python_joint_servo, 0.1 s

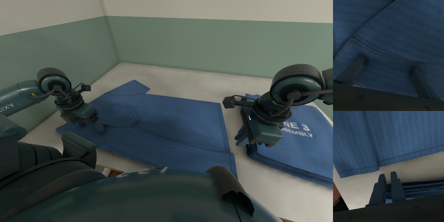R joints 128 31 -124 121 -67 64 -25, 364 -111 65, 1 0 -100, 98 18 1, 11. L joints 109 115 -106 137 -95 97 30, 225 423 17, 0 1 -100, 12 -99 -1, 90. Torso joints 259. Base. Head 24 46. Camera 103 32 388, 64 28 -72, 40 -91 0
right.servo_j([2.233, 0.533, -2.167, 2.109, -1.168, 1.120, -0.442])
right.gripper.move(0.011)
left.servo_j([1.909, 2.015, -1.853, 2.392, -1.655, 1.696, 0.516])
left.gripper.move(0.090)
torso.move(0.259)
base.move(0.000, 0.000, 0.000)
head.move(0.417, 0.801)

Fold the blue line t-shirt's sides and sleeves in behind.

left.servo_j([1.914, 2.000, -1.834, 2.380, -1.636, 1.712, 0.510])
